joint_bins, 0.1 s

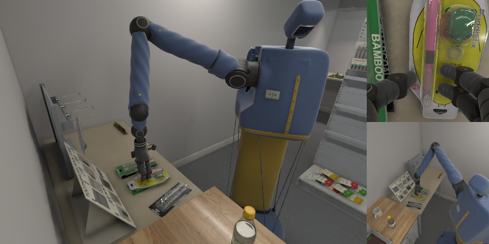R joints -28 119 -19 117 -35 4 75, 471 -665 864, 0 0 -100, 69 73 0, 32, tips 0 -28 177, 15 27 178, -15 27 178. Torso joints 748. Base. Camera 1246 -245 1582, -87 -23 -43, -26 96 2

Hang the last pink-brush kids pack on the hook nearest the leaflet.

128 128 128 128 128 128 128 41 128 131 128 128 123 128 128 124 128 128 128 128 128
